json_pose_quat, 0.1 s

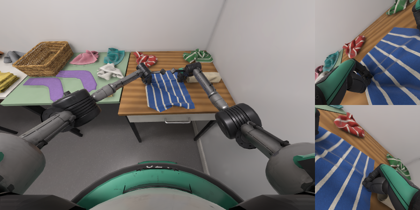R 685 -161 815, 4 0 -100, 99 10 4, 0, tips 14 49 123, 23 50 126, 5 48 125, -13 47 122, -27 49 110. L 664 59 815, 4 0 -100, -100 -5 -4, 0, tips 14 -46 121, 22 -54 126, 4 -54 125, -13 -48 122, -27 -50 109. Base. Head 0 52. Camera 103 0 1348, 57 0 -82, 0 -100 0
{"right": {"position": [0.685, -0.161, 0.815], "rotation": [0.015, 0.669, 0.743, 0.015], "gripper": 0.000, "thumb": [0.014, 0.049, 0.123], "index": [0.023, 0.050, 0.126], "middle": [0.005, 0.048, 0.125], "ring": [-0.013, 0.047, 0.122], "little": [-0.027, 0.049, 0.110]}, "left": {"position": [0.664, 0.059, 0.815], "rotation": [0.012, -0.723, 0.691, -0.015], "gripper": 0.000, "thumb": [0.014, -0.046, 0.121], "index": [0.022, -0.054, 0.126], "middle": [0.004, -0.054, 0.125], "ring": [-0.013, -0.048, 0.122], "little": [-0.027, -0.050, 0.109]}, "base": [0.000, 0.000, 0.000], "head": [-0.001, 0.899]}

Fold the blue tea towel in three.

{"right": {"position": [0.686, -0.161, 0.820], "rotation": [0.008, 0.669, 0.743, 0.009], "thumb": [0.021, 0.087, 0.100], "index": [0.018, 0.025, 0.112], "middle": [0.005, 0.035, 0.118]}, "left": {"position": [0.665, 0.058, 0.812], "rotation": [0.011, -0.723, 0.691, -0.014], "thumb": [0.020, -0.077, 0.102], "index": [0.019, -0.030, 0.114], "middle": [0.005, -0.042, 0.120]}}
